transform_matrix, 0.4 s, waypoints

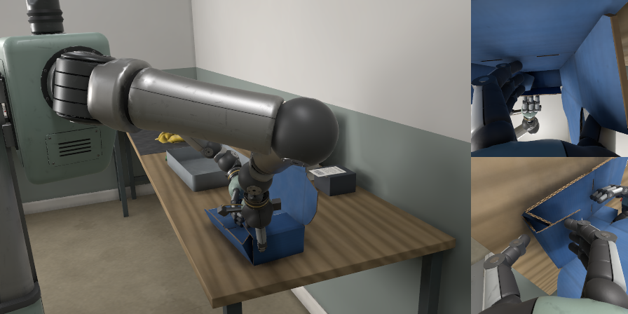R 469 -95 907, 30 45 -84, 33 78 53, 65, tips 0 -42 145, 23 32 146, 0 40 146, -23 41 146. L 582 96 863, -9 -86 -51, 97 -19 14, 85, tips 0 52 145, 23 -51 146, 0 -51 147, -23 -51 147. Base. Camera -84 -971 1425, 47 83 -29, 86 -50 -5
right matrix: -0.897 0.327 0.297 0.469 0.433 0.783 0.447 -0.095 -0.086 0.530 -0.844 0.907; gripper: 0.065; thumb: 0.000 -0.042 0.145; index: 0.023 0.032 0.146; middle: 0.000 0.040 0.146; ring: -0.023 0.041 0.146
left matrix: 0.216 0.972 -0.091 0.582 0.482 -0.187 -0.856 0.096 -0.849 0.141 -0.509 0.863; gripper: 0.085; thumb: 0.000 0.052 0.145; index: 0.023 -0.051 0.146; middle: 0.000 -0.051 0.147; ring: -0.023 -0.051 0.147
base: 0.000 0.000 0.000

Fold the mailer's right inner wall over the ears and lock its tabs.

right matrix: -0.727 0.589 0.354 0.451 0.687 0.629 0.363 -0.097 -0.009 0.507 -0.862 0.906; gripper: 0.066; thumb: 0.000 -0.043 0.145; index: 0.023 0.037 0.147; middle: 0.000 0.041 0.146
left matrix: 0.241 0.968 -0.066 0.580 0.475 -0.177 -0.862 0.096 -0.846 0.176 -0.503 0.847; gripper: 0.082; thumb: 0.000 0.049 0.145; index: 0.023 -0.041 0.149; ring: -0.023 -0.050 0.147
